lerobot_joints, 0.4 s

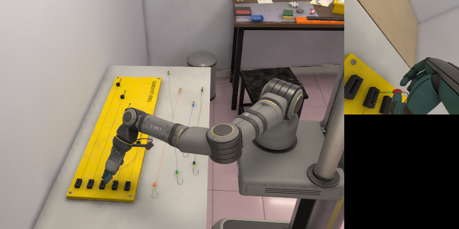R joints -56 90 -80 91 -46 -78 60, 588 140 78, 32 -7 -94, 33 94 4, 8, tips 14 25 90, 15 54 92, 5 36 63. Torso joints 592. Base. Camera 279 860 935, 10 -77 -63, -99 -10 -4
{"j1.pos": -56.2, "j2.pos": 90.2, "j3.pos": -80.4, "j4.pos": 91.3, "j5.pos": -45.6, "j6.pos": -78.4, "j7.pos": 59.6, "grip.pos": 9, "thumb_x.pos": 14.5, "thumb_y.pos": 24.9, "thumb_z.pos": 90.4, "index_x.pos": 14.8, "index_y.pos": 53.8, "index_z.pos": 91.6, "middle_x.pos": 5.5, "middle_y.pos": 36.5, "middle_z.pos": 62.6, "t1.pos": 592.4, "forward.pos": 0.0, "left.pos": 0.0, "turn_left.pos": 0.0}

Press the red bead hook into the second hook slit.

{"j1.pos": -53.7, "j2.pos": 88.8, "j3.pos": -80.8, "j4.pos": 86.3, "j5.pos": -52.7, "j6.pos": -77.6, "j7.pos": 71.4, "grip.pos": 10, "thumb_x.pos": 14.5, "thumb_y.pos": 24.6, "thumb_z.pos": 90.7, "index_x.pos": 14.8, "index_y.pos": 53.5, "index_z.pos": 91.5, "middle_x.pos": 5.5, "middle_y.pos": 36.6, "middle_z.pos": 62.8, "t1.pos": 592.3, "forward.pos": 0.2, "left.pos": 0.1, "turn_left.pos": 0.0}
